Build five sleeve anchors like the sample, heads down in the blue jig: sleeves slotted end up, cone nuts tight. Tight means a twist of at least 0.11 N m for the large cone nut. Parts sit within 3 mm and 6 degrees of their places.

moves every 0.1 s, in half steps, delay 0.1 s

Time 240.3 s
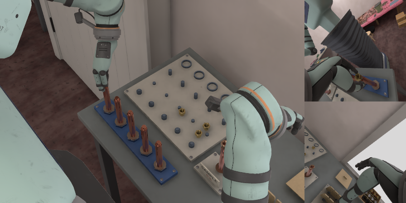C551 R554680373500600500580500560081t513490603i518589604m503590605e527686305 L468718446500600500501500600016t513481604i513441606m505464562e409640458

L496496497502400499500
L498498497501400497500
L500498496501404497500
L500496496502422499500e475464496
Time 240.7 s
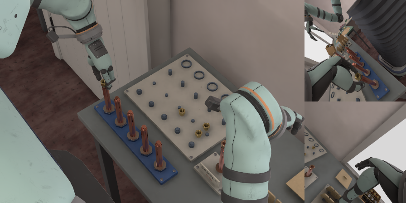C551 R554680373500600500580500560081t513490603i518589604m503590605e527686305 L468718446499600500431499572016t513481604i513441606m505464562e394635456

L498496497502440499500
L500498496501448497500
L501498493499450498500
L500496491497446499500e466530485
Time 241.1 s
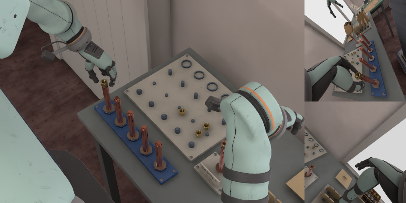C551 R554680373500600500580500560081t513490603i518589604m503590605e527686305 L468718447499600501404499529016t513481604i513441606m505464562e390628455

L499496494500440500500e449558474
L497496499502434499500
L500496500502422499500
L502496499502406499500
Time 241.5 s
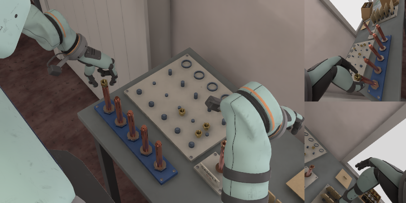C551 R554680373500600500580500560081t513490603i518589604m503590605e527686305 L467718446499600499401499485016t513481604i513441606m505464562e382637451

L503496501503398501500
L500496500503398501500
L499496498503414501500
L498498497503436501500
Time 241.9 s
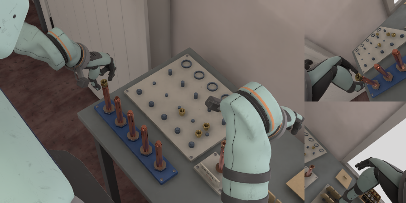C551 R554680373500600500580500560081t513490603i518589604m503590605e527686305 L468718446500600499437499423016t513481604i513441606m505464562e381657444

L500498496503458501500
L500498496501476502500
L501498497501490502500
hold
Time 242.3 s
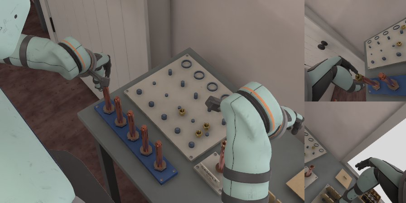C551 R554680373500600500580500560081t513490603i518589604m503590605e527686305 L468718446501600500467500406016t513481604i513441606m505464562e386670438

hold
Li500502500
L498496497500502500500t500496500i500506500
L499496498500504500500
L499496498500504500500i500506500
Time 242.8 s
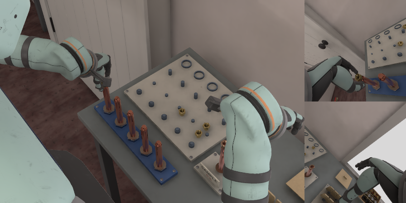C551 R554680373500600500580500560081t513490603i518589604m503590605e527686305 L468718446500600500468500405014t513480604i513442606m505464562e386670438

Lt499496500i500506499
L501498497500504500500i500506500
L501498497500510500500t499497500i500506500
L498496497500518500500t500499499i500502499e493474516
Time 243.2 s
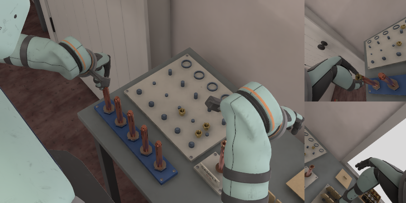C551 R554680373500600500580500560081t513490603i518589604m503590605e527686305 L468718446500600500465500406007t513476604i513449606m505464562e386669438

L498496497500536500500t501495498i501506497m500500499
L499498498500558500500t501490497i502509496m500500497
L499498498500582500500i502510496
L499498498500600500500t500490498m500500497
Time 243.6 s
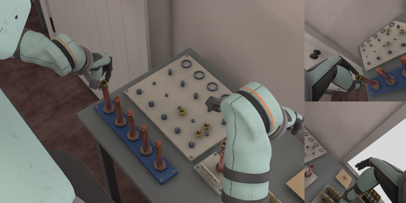C551 R554680373500600500580500560081t513490603i518589604m503590605e527686305 L468718446500600500441500419006t514476604i513450605m505464561e382660443

L498498497498606501500m500500497
L498496497498604501500i501509497
L500496500499586498500m500500497
L501496502498564497500
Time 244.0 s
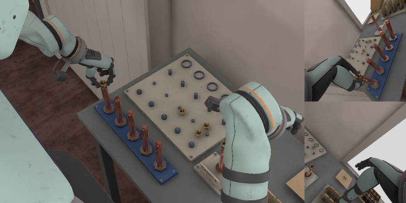C551 R554680373500600500580500560081t513490603i518589604m503590605e527686305 L467718445498600500401499483006t514475604i514450605m505464558e381639450

L500496500497554499500
L498496501501554502500m500500498
L498498501501566502500
L500498496500584500500
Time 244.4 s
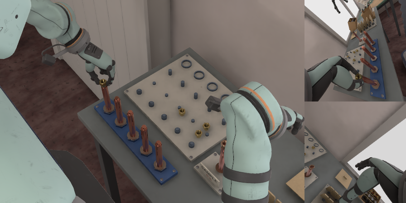C551 R554680373500600500580500560081t513490603i518589604m503590605e527686305 L467718447499600501404499528006t514475604i513450605m505464555e389629455

L501496493497598499500m500499498
L502496495497606499500
L503496496499608498500
L501498497500610500500
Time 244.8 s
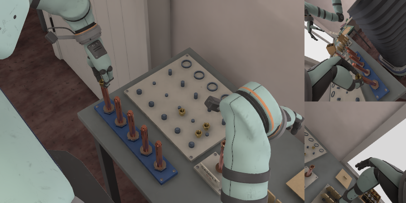C551 R554680373500600500580500560081t513490603i518589604m503590605e527686305 L467718446500600500445500584006t514475604i513450605m505463553e396637456

L501498497501610502500e586520507
L501496497501610502500
L500498496503610501500
L498498497503610501500
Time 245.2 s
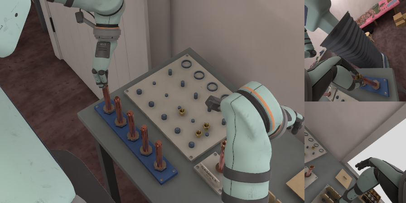C551 R554680373500600500580500560081t513490603i518589604m503590605e527686305 L468718446501600499525501597006t514475604i513450605m505462553e413642458

L499496498503610501500
L500498500503610501500
L499498498503610501500e542496497
L499498498503608501500
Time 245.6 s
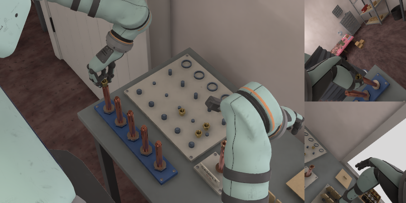C551 R554680373500600500580500560081t513490603i518589604m503590605e527686305 L468718446501600499588500547006t514475604i513450605m505462553e425644457

L501498497503608501500
L501498497503608501500
L499498498502608499500
L499498498502608499500
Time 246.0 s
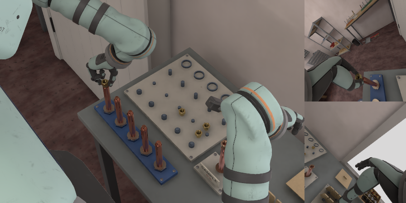C551 R554680373500600500580500560081t513490603i518589604m503590605e527687305 L468719446500600500594500466006t514475604i513450605m505462553e427644456

L499498498500584500500
L498498497500540500500
hold
hold
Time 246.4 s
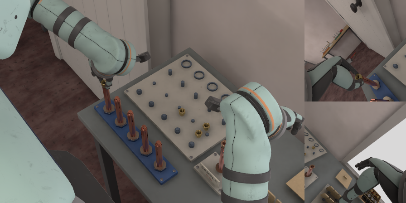C551 R554680373500600500580500560081t513490603i518589604m503590605e527687305 L468719446500600500559500419006t514475604i513450605m505462553e420648456

L501498497500496500500t499493498i501507498
L499498498500494500500t500498499i501503499
L499496498500486500500t500501500i500499500
L499496498500474500500i500499500
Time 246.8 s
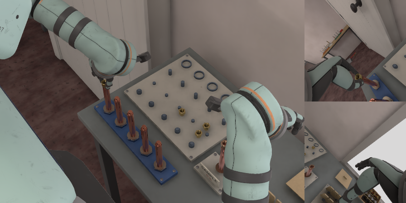C551 R554680373500600500580500560081t513490603i518589604m503590605e527686305 L468719446500600500561500421006t513475604i513449605m505462553e420648456

L499498498500452500500t501502500i500498500
L499498498500430500500t501503500i500498500
L499496498500412500500t500505500i499494500m500500501
L501496497500402500500m500500502
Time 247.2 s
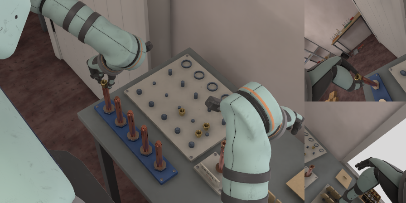C551 R554680373500600500580500560081t513490603i518589604m503590605e527686305 L468719446500600500585500447010t514477604i513447605m505462553e426646456

L499496498500400500500t499502500m500502506
L499496498500400500500i500498500m500502507e494496501
L498496497500400500500m500500506
L496496497500400500500m500499504
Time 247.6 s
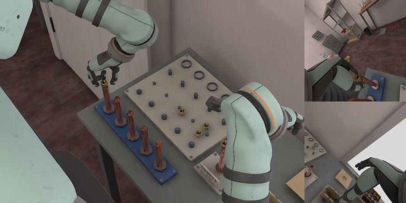C551 R554680373500600500580500560081t513490603i518589604m503590605e527686305 L468719446500600500598500520015t513481604i512442605m505464558e428643457

L499496498500400500500m500499503
L499498498500400500500
L499498498499400498500
L497496499499400498500
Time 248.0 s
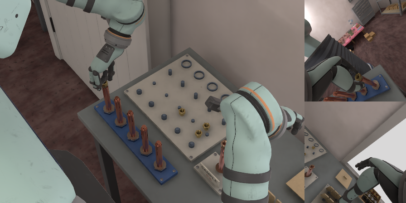C551 R554680373500600500580500560081t513490603i518589604m503590605e527686305 L468719446499600500556500583016t513481604i513441605m505464562e420642458

L497496499500400500500
L499496498502400499500
L498496497501398497500e428476494
L498498497501398497500
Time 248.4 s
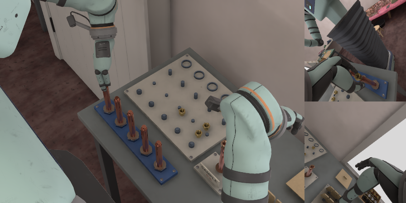C551 R554680373500600500580500560081t513490603i518589604m503590605e527686305 L468718446499600500482500598016t513481604i513441605m505464562e405640457

L498498497502400499500
L498496497502404499500
L498496497501422497500
L497498495501440497500
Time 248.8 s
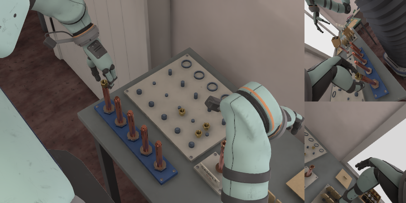C551 R554680373500600500580500560081t513490603i518589604m503590605e527686305 L468719447499600500419499558016t513481604i513441605m505464562e392633456

L499498494502448499500
L501496493500448500500e488498495
L501496490497444499500
L500496496500438500500
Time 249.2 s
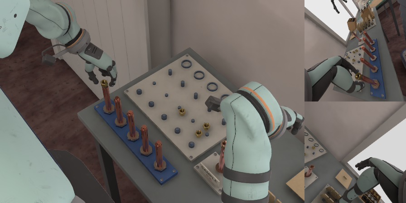C551 R554680373500600500580500560081t513490603i518589604m503590605e527686305 L468719446499600500402499519016t513481604i513441605m505464562e389629455

L499496498502434499500
L500496500502420499500
L500496500502406499500e479592466
L501496502503398498500
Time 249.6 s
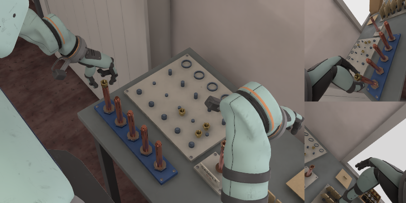C551 R554680373500600500580500560081t513490603i518589604m503590605e527686305 L468719446499600499405499468016t513481604i513441605m505464562e381640450

L500496500503398501500
L501496497503416501500
L500498496503438501500
L498498497501460502500e526546481
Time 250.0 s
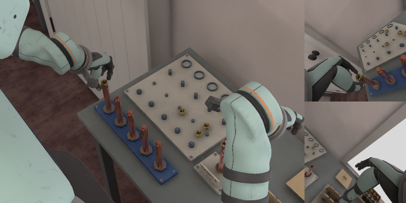C551 R554680373500600500580500560081t513490603i518589604m503590605e527686305 L468718446501600499450500414016t513481604i513441605m505464562e383662442

L500498496501478502500
L500498496501490502500
hold
hold
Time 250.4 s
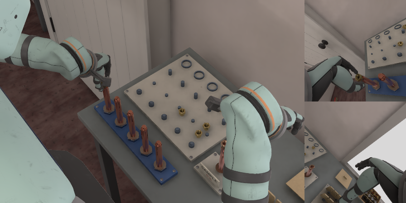C551 R554680373500600500580500560081t513490603i518589604m503590605e527686305 L468718446500600500469500405016t513481604i513441605m505464562e387669439

Lt500498500i500502500
L499498498500498500500t500496500i500505500
L499498498500496500500t500496500
L499498498500496500500t500496500i500505500
L499498498500496500500t500496500i501505500
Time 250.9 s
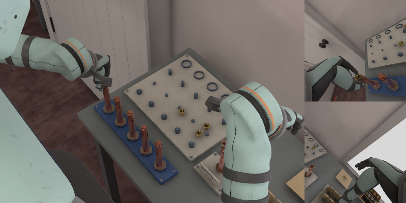C551 R554680373500600500580500560081t513490603i518589604m503590605e527686305 L468718446500600500470500405011t513478604i513445605m505464562e387670439

Li501505500
L501496497501504502500t500497500i501505500
L500496496501516502500t500499500i500503499
L500498496500536500500t500494498i500506497m500500498
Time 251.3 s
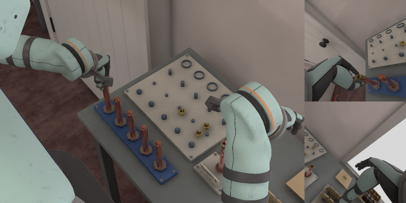C551 R554680373500600500580500560081t513490603i518589604m503590605e527686305 L468718446500600500471500404007t513476604i513448606m505463562e387670438

L499498498499558498500t500490497i501510496m500500497
L499498498499580498500e466404537
L499496498500596500500t500490497m500500497
L499496498500602500500m500500497
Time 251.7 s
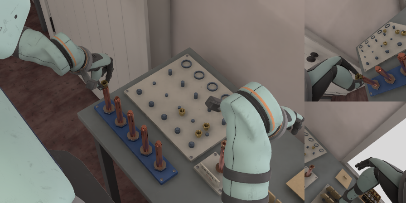C551 R554680373500600500580500560081t513490603i518589604m503590605e527686305 L468719446500600500434500425005t513474604i513449605m506463560e382656444

L498498497497600499500
L499496498497586499500i502510497m500500497
L500496500499572498500
L501496497499564498500
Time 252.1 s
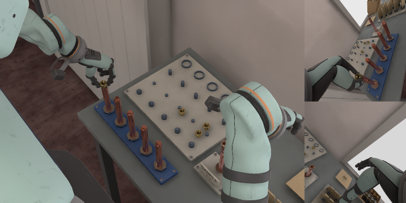C551 R554680373500600500580500560081t513490603i518589604m503590605e527686305 L467719446499600500401499487005t513474604i513449605m506463557e382637451

L500496500500556500500m500500498e556444526
L499496503501550502500
L500496500500550500500e508514502
L500496496499552498500m500499498
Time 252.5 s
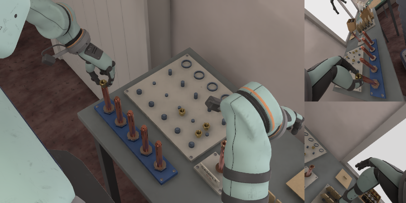C551 R554680373500600500580500560081t513490603i518589604m503590605e527686305 L467719447499600501404499529005t513474604i514449605m506463555e392627456

L498496497500562500500
L500496496500582500500
L503498496500596500500
L503498496500602500500
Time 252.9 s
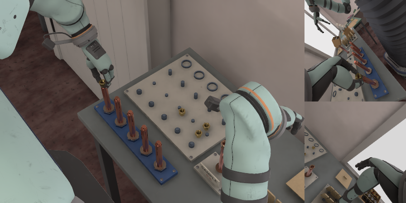C551 R554680373500600500580500560081t513490603i518589604m503590605e527686305 L467719446500600500430500572006t513474604i514449605m506462553e394634456

L501496497501604502500e574524509
L499496498501604502500
L499498498501602502500
L498498497501602502500
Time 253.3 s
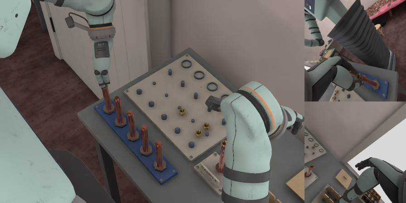C551 R554680373500600500580500560081t513490603i518589604m503590605e527686305 L468719446501600499500501600006t513474604i514449605m506462553e408640458

L498498497503602501500
L499498498503602501500e563500497
L499498498503604501500
L500498500503604501500
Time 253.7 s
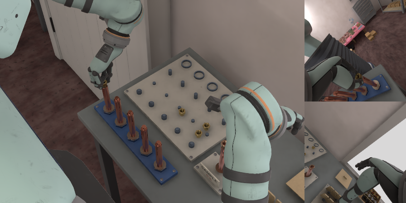C551 R554680373500600500580500560081t513490603i518589604m503590605e527686305 L467719446501600499570500571006t513474604i514449605m506462553e422642457

L502496499503602501500
L499498498503602501500
L499498498502602499500e508502498
L498498497502600499500
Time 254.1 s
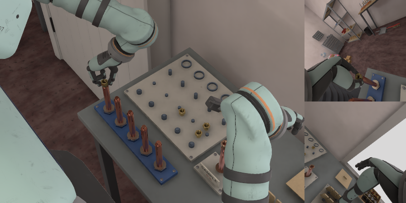C551 R554680373500600500580500560081t513490603i518589604m503590605e527686305 L468719446500600499600500500006t513474604i514449605m506462553e428643456

L498498497502600499500
L499498498502600499500
L499498498500578500500
L499498498500536500500
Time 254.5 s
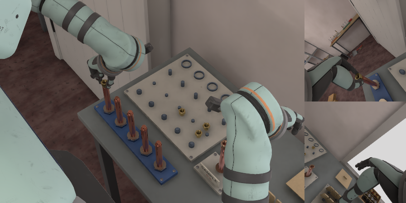C551 R554680373500600500580500560081t513490603i518589604m503590605e527686305 L468719446500600500572500430006t513474604i514449605m506462553e424646456

L501498497502508499500
hold
hold
L499498498500498500500t500496499i500505499
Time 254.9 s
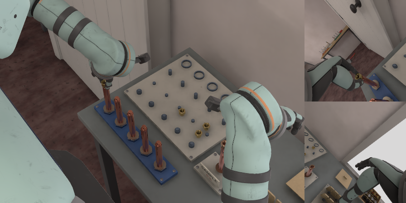C551 R554680373500600500580500560081t513490603i518589604m503590605e527686305 L468719446500600500559500419006t513474604i514449605m506462553e421647456

L499498498500494500500t501500500i500501500
L499496498500484500500t500501500i500499500
L499498498500474500500t500502500i500498500
L499498498500452500500t500502500i500498500
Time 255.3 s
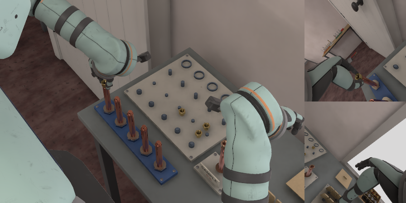C551 R554680373500600500580500560081t513490603i518589604m503590605e527686305 L468719446500600500564500423008t513475604i513448606m506462553e422646456

L499496498500430500500t500503500i500497500
L499496498500414500500t500504500i500494500m500501504
L498496497500404500500t500504500m500500505
L499496498500400500500t500502500m500500505
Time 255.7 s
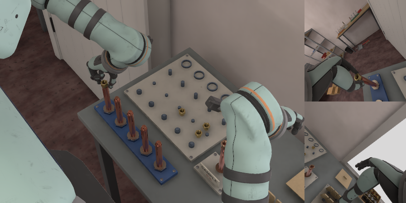C551 R554680373500600500580500560081t513490603i518589604m503590605e527686305 L468719446500600500593500463012t513478604i513445606m506462553e428643456

L499496498500398500500m500500505e494498501
L499496498499398498500m500501504
L497496499499400498500m500501504
L499496498500400500500
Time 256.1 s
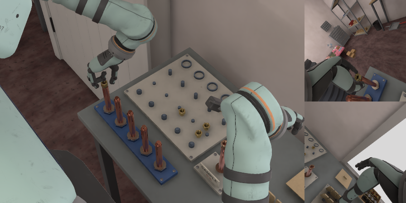C551 R554680373500600500580500560081t513490603i518589604m503590605e527686305 L468719446500600500592500539016t513480604i513441606m506463560e427642457

L499496498500400500500
L498498497499400498500
L498498497499400498500
L497496499500400500500
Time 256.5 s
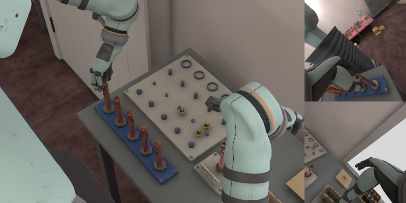C551 R554680373500600500580500560081t513490603i518589604m503590605e527686305 L468719446500600500539500592015t513480604i513441606m506464562e417641458

L497496499502400499500e430480498
L498498497501400497500
L498498497501400497500
L498498497501400497500
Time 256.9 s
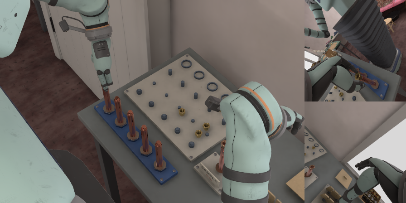C551 R554680373500600500580500560081t513490603i518589604m503590605e527686305 L468719446499600500463499593015t513480604i513441606m506464562e402637457

L498496497502404499500e455460493
L499496494502422499500
L499496494501442497500
L500496496499452498500
